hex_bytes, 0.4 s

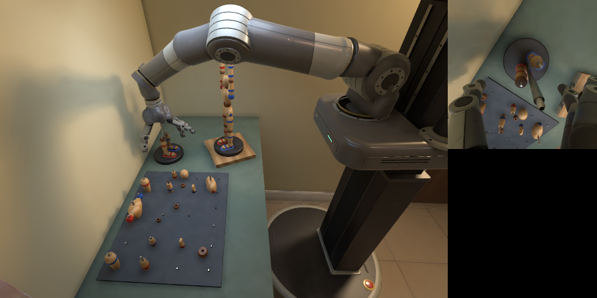R -280 578 783, 1 100 3, 85 -2 53, 150, tips 0 -88 177, 30 123 158, 0 85 179, -30 125 157. Base. Camera 692, -2 63 78, 100 4 0

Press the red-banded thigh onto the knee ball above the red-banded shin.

4D87E67A381E88580639F80085A805800800800800761803800800800800800800
